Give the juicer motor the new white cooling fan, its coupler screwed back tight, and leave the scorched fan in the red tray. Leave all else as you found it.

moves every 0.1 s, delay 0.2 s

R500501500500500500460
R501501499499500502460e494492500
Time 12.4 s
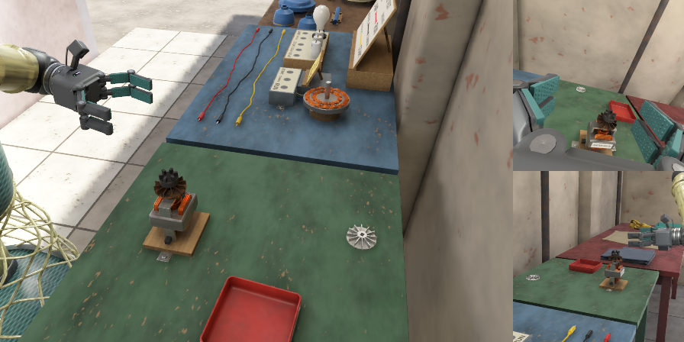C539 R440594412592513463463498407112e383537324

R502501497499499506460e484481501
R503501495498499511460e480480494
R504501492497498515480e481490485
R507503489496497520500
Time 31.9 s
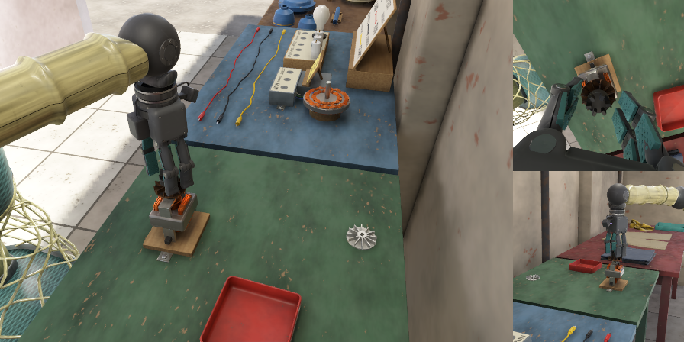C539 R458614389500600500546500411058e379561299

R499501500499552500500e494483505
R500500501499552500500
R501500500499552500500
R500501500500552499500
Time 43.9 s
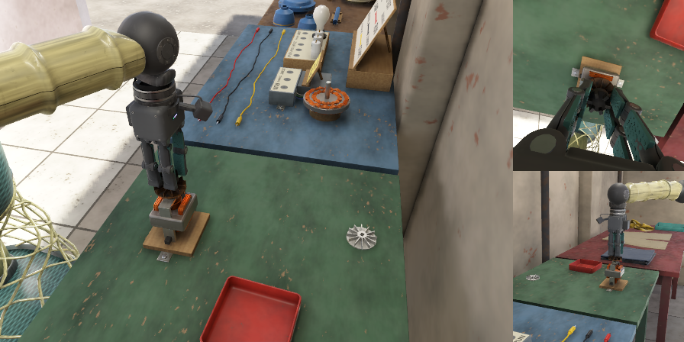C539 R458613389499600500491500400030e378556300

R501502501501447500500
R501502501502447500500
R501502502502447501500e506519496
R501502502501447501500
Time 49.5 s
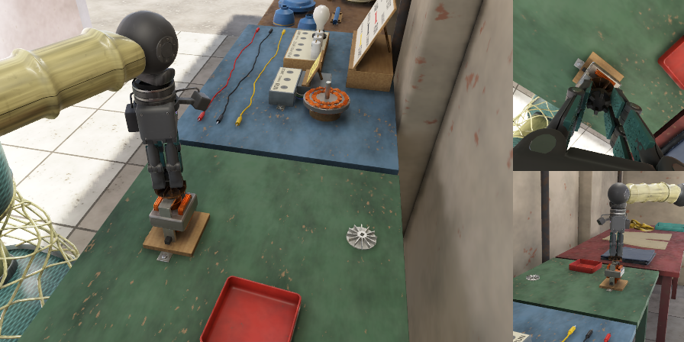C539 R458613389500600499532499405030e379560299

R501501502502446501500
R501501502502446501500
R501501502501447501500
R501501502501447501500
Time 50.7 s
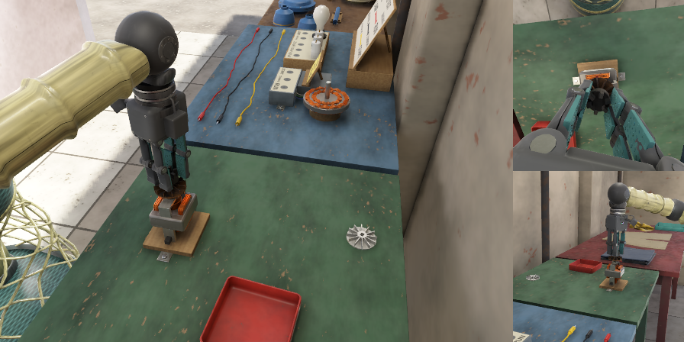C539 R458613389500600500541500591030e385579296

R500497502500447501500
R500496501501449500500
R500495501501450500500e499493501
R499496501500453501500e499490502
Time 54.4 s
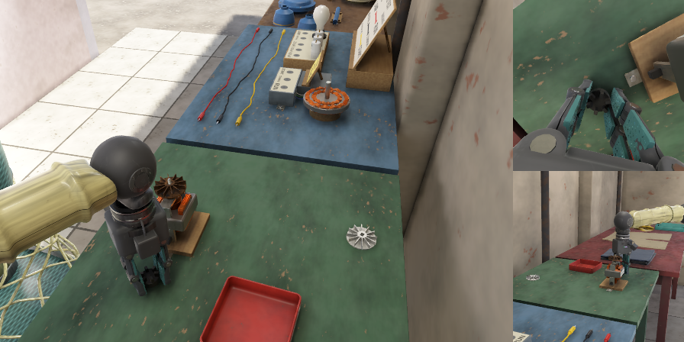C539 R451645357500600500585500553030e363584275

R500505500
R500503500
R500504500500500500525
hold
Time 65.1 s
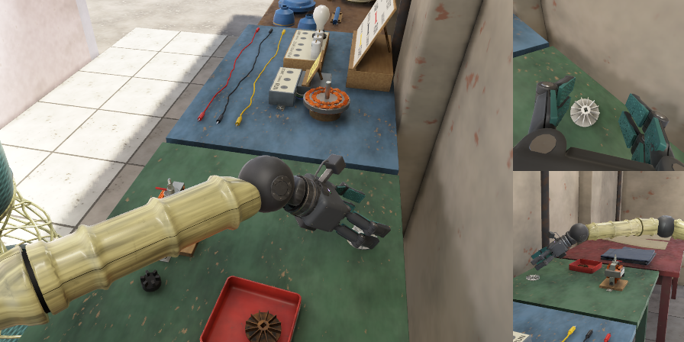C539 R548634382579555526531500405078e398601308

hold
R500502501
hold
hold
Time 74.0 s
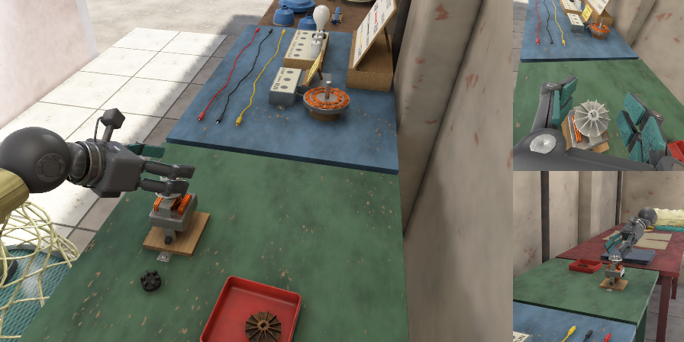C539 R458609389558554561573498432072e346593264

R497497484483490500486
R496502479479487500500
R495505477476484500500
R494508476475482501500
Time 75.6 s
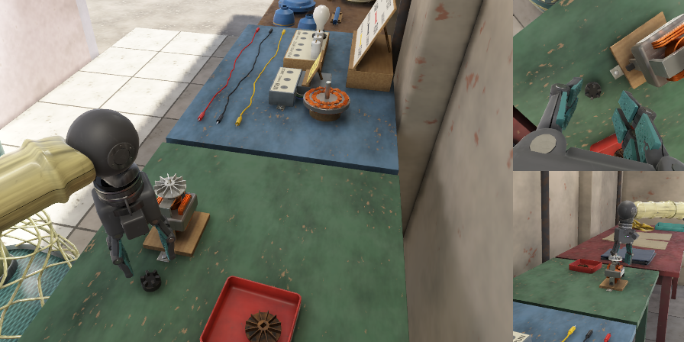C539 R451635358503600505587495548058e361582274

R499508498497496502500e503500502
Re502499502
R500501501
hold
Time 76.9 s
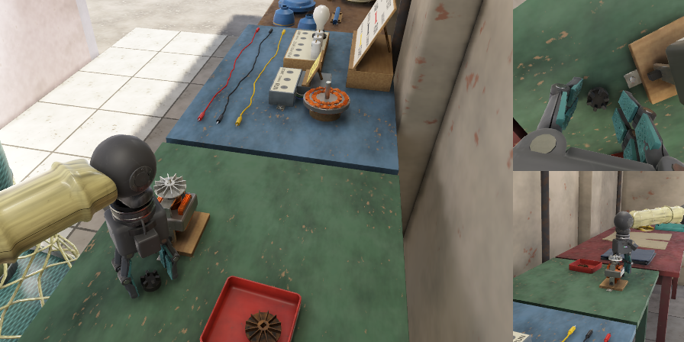C539 R451645358500600500584500555058e364586275

hold
hold
hold
R499500500
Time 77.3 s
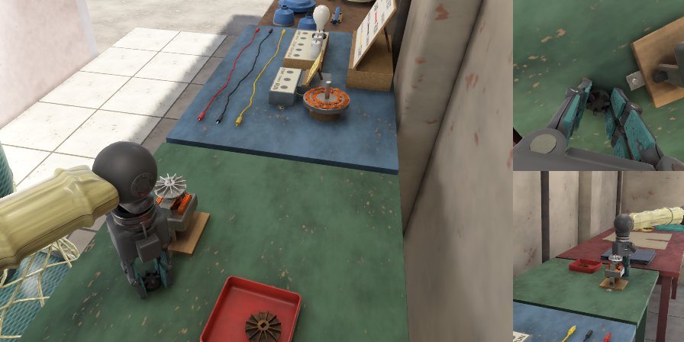C539 R451647358500600500584500555031e364586275

R500495500
R500487501500499500500
R500475503500495500500
R501465505500489500500
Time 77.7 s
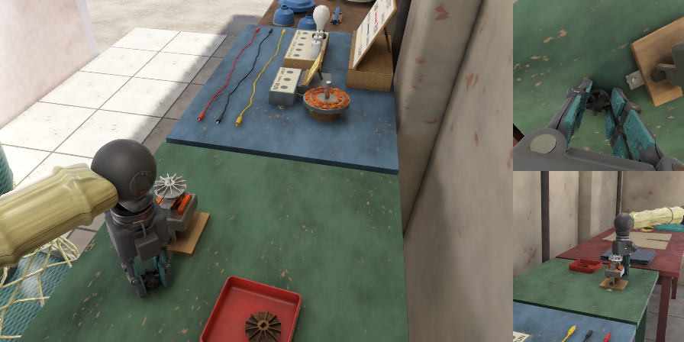C539 R451644358500600500583500555031e363585275

R502456508500479500500e504484507
R503451511500470500500e506483509
R504452515500464500500e510482513
R504457521500461501500e515486516
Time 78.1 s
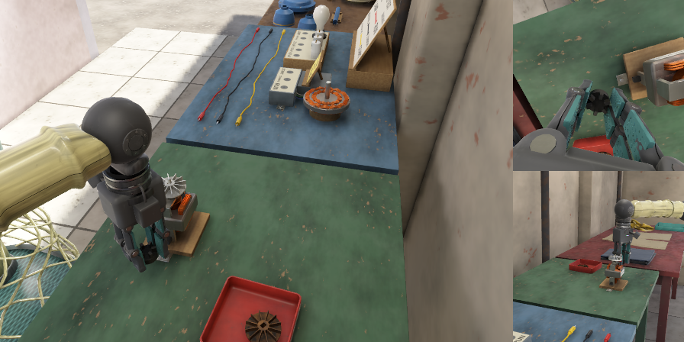C539 R452625361500600500563500578030e365578278

R506466524500459501500
R507474526501458500500
R507482528501458500500
R506488530500458500500
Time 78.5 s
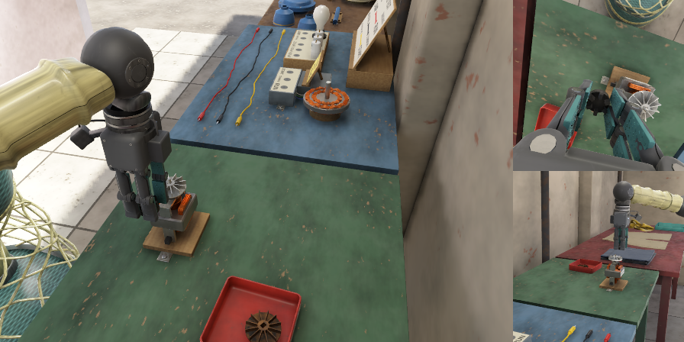C539 R454609371500600500506500600030e372573285

R506494529500461500500
R505497526500466500500e518505516
R504499521500472500500
R504500517501478500500
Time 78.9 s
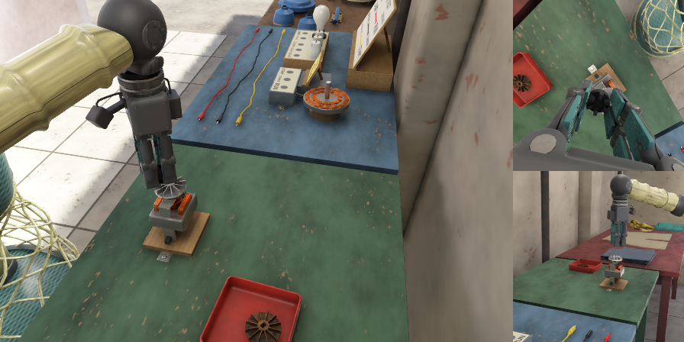C539 R456605383500600500450500587030e380573294

R503501512501485500500
R502502507500491500500
R501501503500496500500
hold
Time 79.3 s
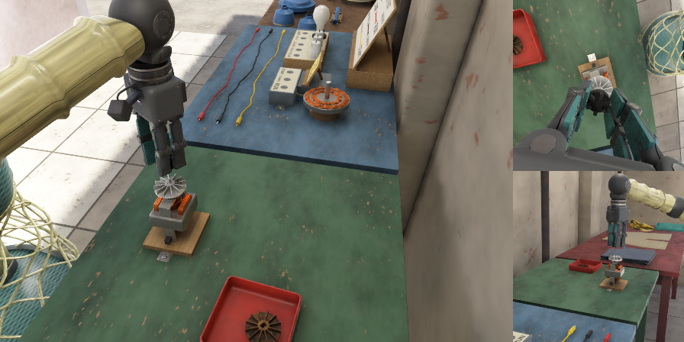C539 R458605389500600500430500571030e384575297

hold
hold
R500505500
R500509500
R500512500
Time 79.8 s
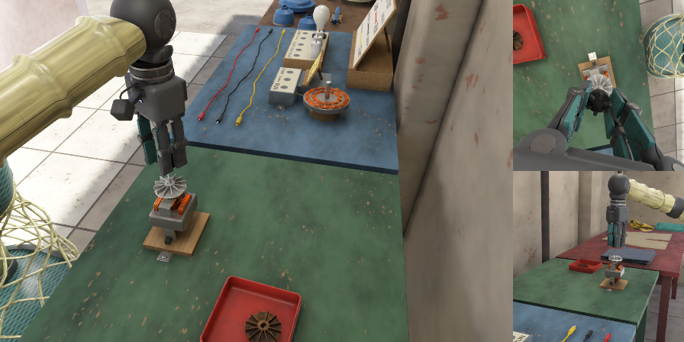C539 R458605389500600500429500571030e384575297

R499513500
R499512500
R500511500
R500509500
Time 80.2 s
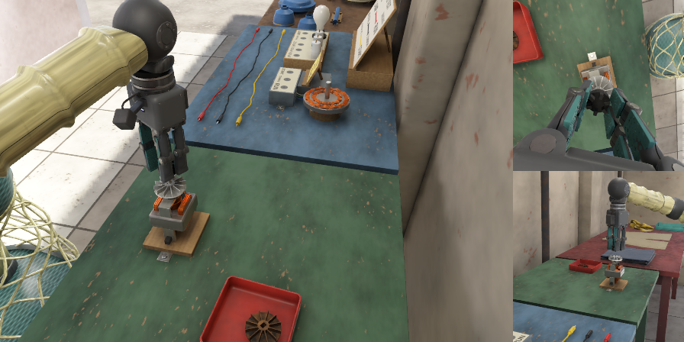C539 R458610389500600500429500571030e384577296

R500507500
R500506500
R500505501500502500500
R500504501500512500500
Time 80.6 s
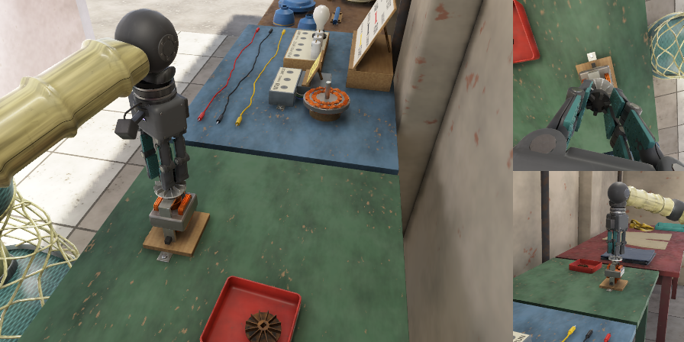C539 R458613389500600500429500571031e384579296

R500504501500524500500
R500504501499537500500e498494500
R500504501499547500500e498492501
R500504501499552500500e497489501
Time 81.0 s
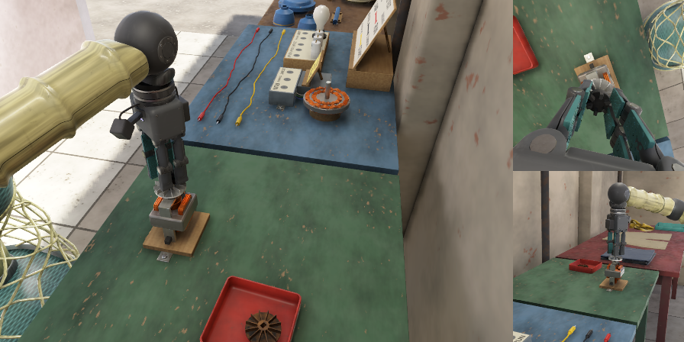C539 R458613389500600500450500586030e384577296

R500504500499553500500
R500504500499553500500
R500504500499553500500
R500504500498553500500
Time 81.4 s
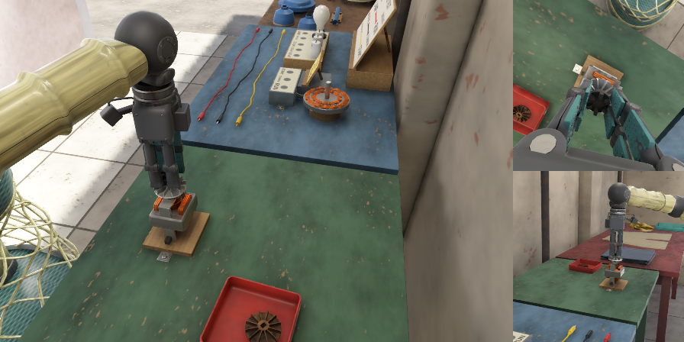C539 R458613389500600501524499597030e382571296

R500504500498553500500e497486504
R500504500499553500500
R500504499499553500500
R500504499499553501500
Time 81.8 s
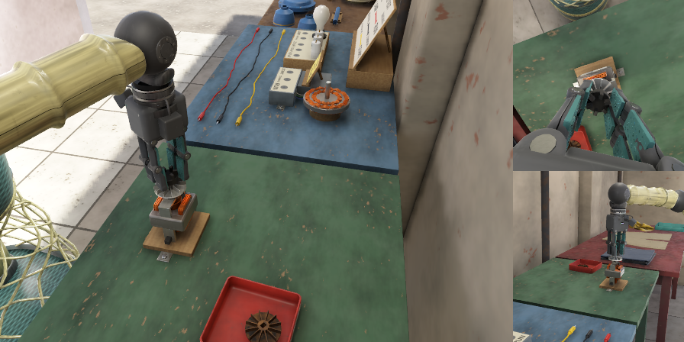C539 R458613389501600501586499550030e380565297

R500504499499553501500
R499504499499553500500e496484505
R499504499499553500500
R499504499499553501500
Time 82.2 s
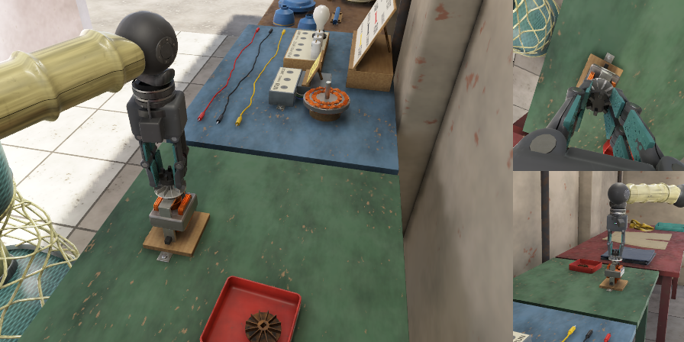C539 R458613389501600501596500474030e378557299

R499503499499553501500
R499503499499553500500
R499503499499553500500e494481508
R498502500499553501500
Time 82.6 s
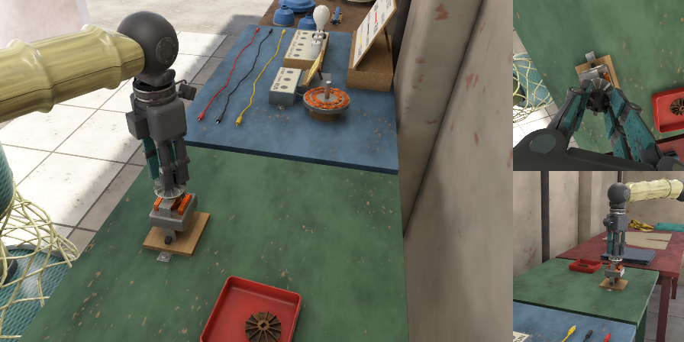C539 R458613389501600501548500412030e375549302

R498502500499554500500
R498501500499555500500
R498501500499556501500
R498500500499556501500
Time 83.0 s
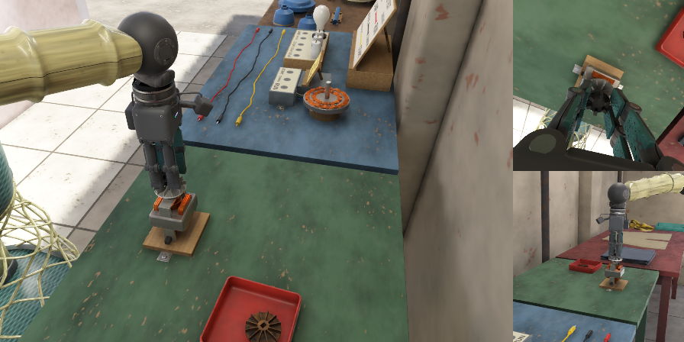C539 R458613389501600501470501405030e372540306

R498500500499555501500e492476517
R499499501498555501500
R499499501499556501500
R499498501499556501500
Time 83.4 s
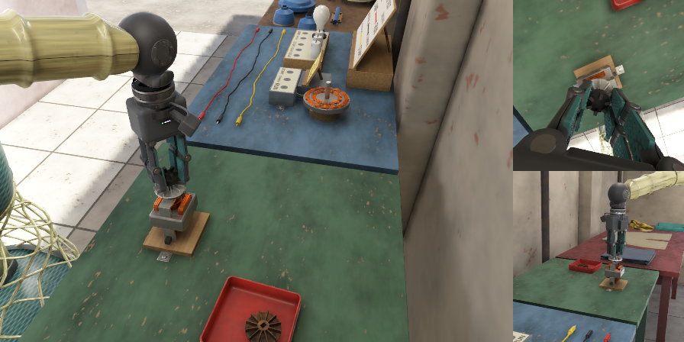C539 R458613389501600501409501458030e368530313

R499498501499555501500e491474525
R499497501499552501500
R499497501499543501500
R500496501499530501500
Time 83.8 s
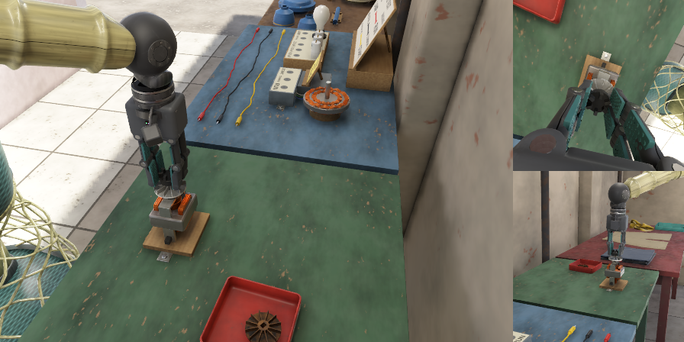C539 R458613389501600501408501539030e364519323

R500496500499516501500
hold
hold
R500497500500476500527
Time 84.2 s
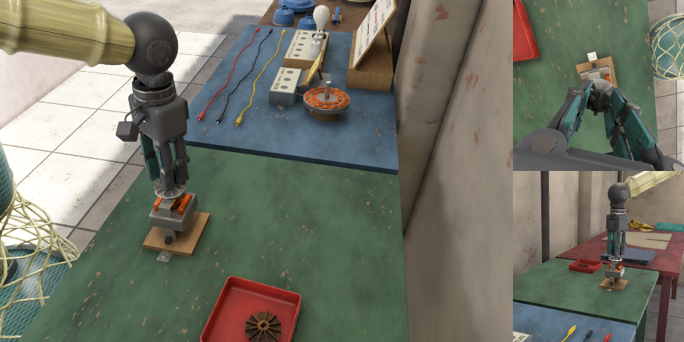C539 R458613389500600500429500571030e363515328

R500497501501453500500
R499500500501446501500
R500503499500445501500
R500503501500445500500
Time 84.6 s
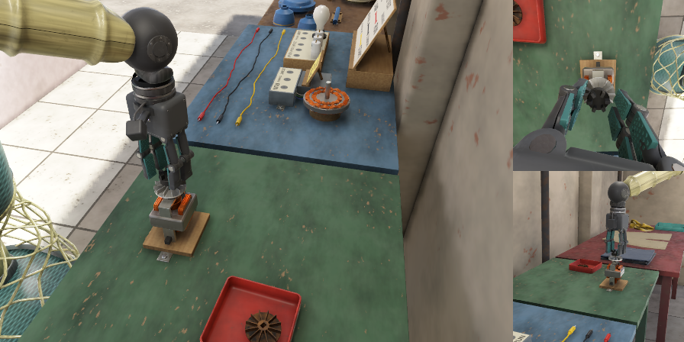C539 R458612389500600500406500533058e365522320

R500502501501445500500e510528477
R499502500501445501500
R500503500501446501500
R500502501500446500500
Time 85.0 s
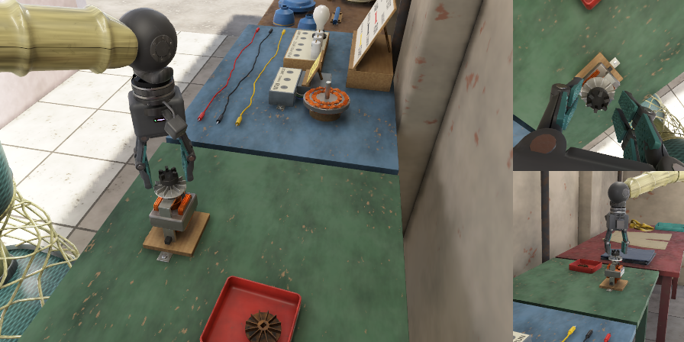C539 R458612389500600500413500451058e369533310

R500501500500445500500
R500502500501446501500
R500502500501448501500
R500502501501448500500
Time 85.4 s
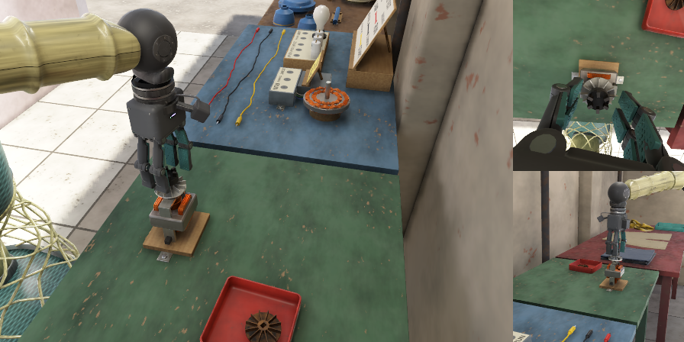C539 R458612389500600500477500403058e373543305

R500501501500448500500e507522491
R500502501500448500500
R500502500501448501500
R499501500501448501500
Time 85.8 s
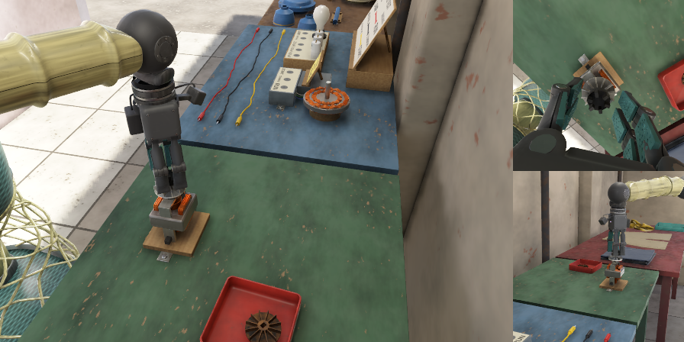C539 R458613389500600500553500416058e376553301

R500501500500448500500
R500502501500448500500
R500502501500448501500
R500502500501448500500e506518496
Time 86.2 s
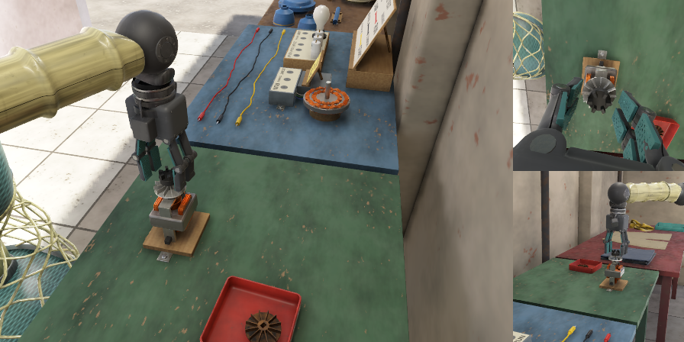C539 R458613389500600500598500479058e378560298

R500502500501448500500
R500502500500448500500
R500501501500448501500
R500501501500465501465
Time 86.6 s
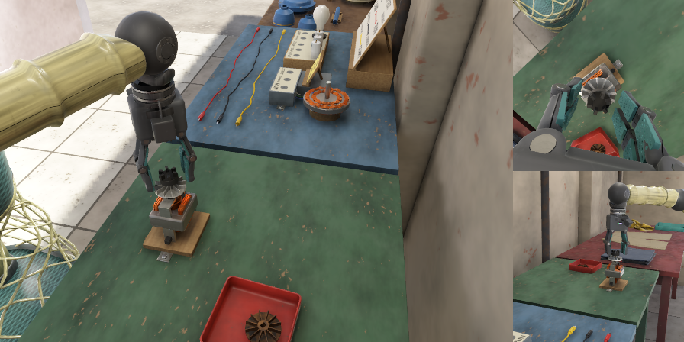C539 R458613389500600500583499555058e381567297

R500502500500505500500e501501500
R500501500499539499500e497491501
R500500501499551499500
R499500500500553500500
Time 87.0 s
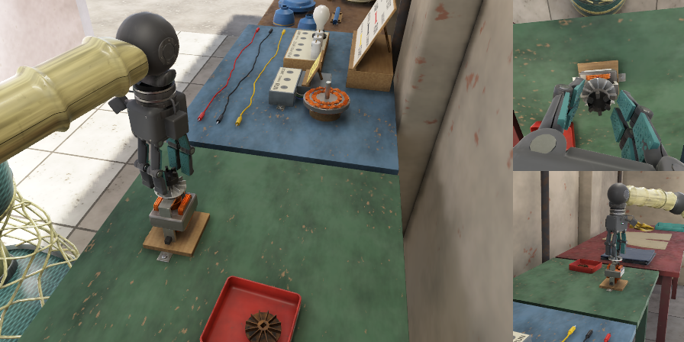C539 R458614389500600500569500572033e381568297

R499500500500553500500
R499500500499552500500
R499501500499552500500e495484504
R499501500499552500500
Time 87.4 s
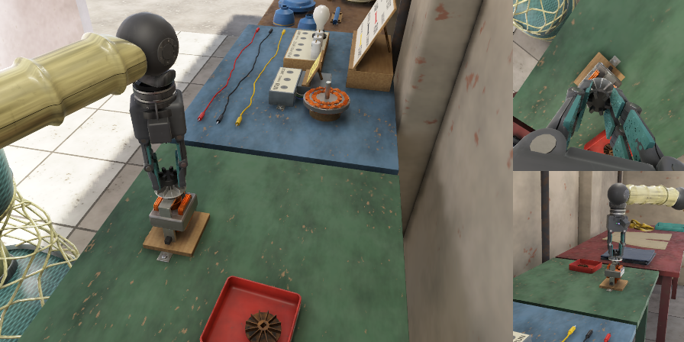C539 R458614389500600500600500500030e379560298

R499501500499552500500
R499501500499552500500
R500501500499553500500e494481507
R500501500498553500500
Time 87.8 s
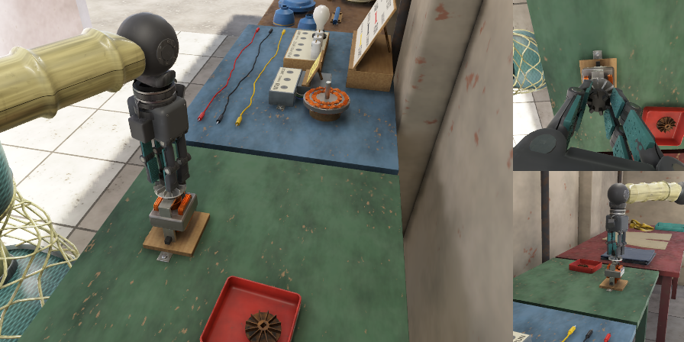C539 R458614389500600501571501429030e376553300

R500501500498552500500
R499501500498552500500
R499501500498553500500e493478511
R499501500498554500500
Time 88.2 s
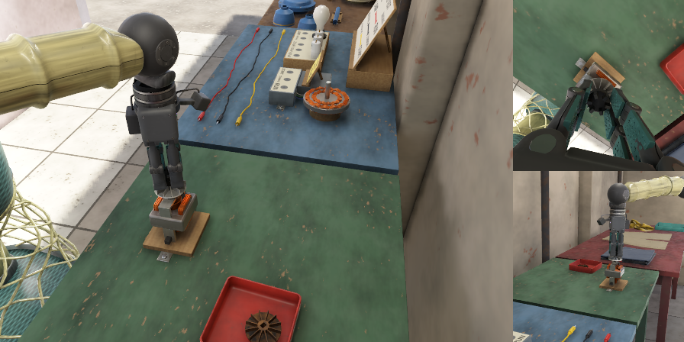C539 R458614389500600501499501400030e373544304

R499501500498555500500
R499501500498555500500
R499501500498555501500
R499501500498555501500e493476519
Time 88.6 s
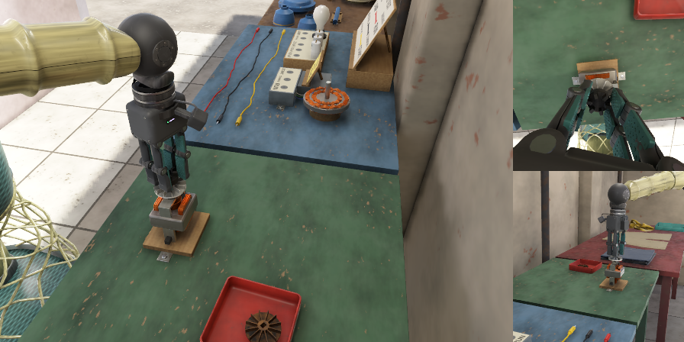C539 R458614389501600501425501434030e370535309

R499501500498554501500
R499501500499552501500
R499501500499537501500
R499501500499515501500
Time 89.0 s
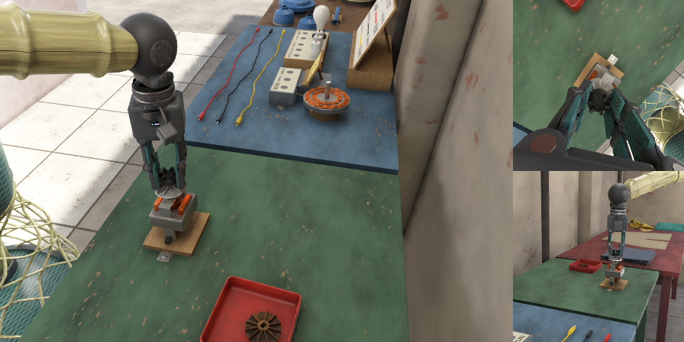C539 R458614389501600501400501510030e366524317

hold
hold
R499501500500488501527
R499501500500474501500
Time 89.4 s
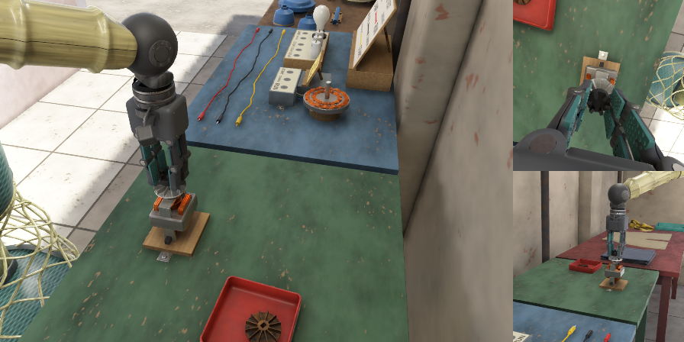C539 R458614389501600500405500533030e366522319

R499501500500460501500
R499501500500449501500
R499501500500445501500
R500501500501444501500
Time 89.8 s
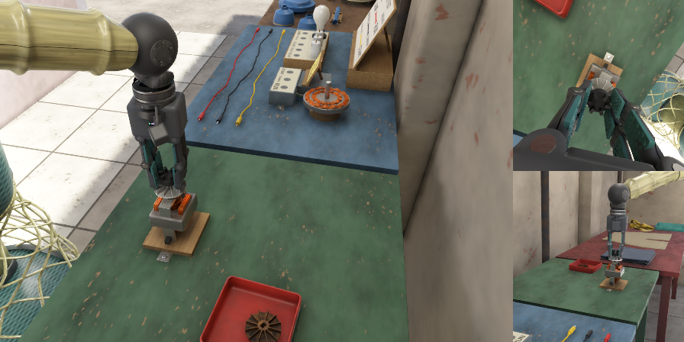C539 R458614389501600500401501488031e368529313

R500501501501445501500
R500501500500446500500
R500501500500446500500e508524487
R500501501501447501500
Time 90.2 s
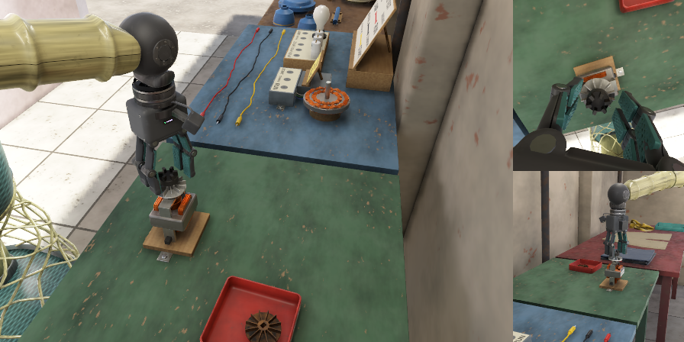C539 R458614389500600500443500418057e372539306

R500502500501448501500
R500501500500448500500
R500501501500448500500
R500502501500448501500
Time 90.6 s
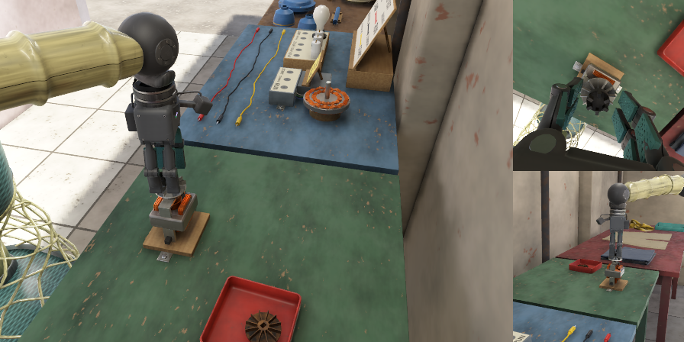C539 R458614389500600500520500402057e375549302

R500501500501448501500e507520493
R500501500501448500500
R500502500500448500500
R500501501500448501500
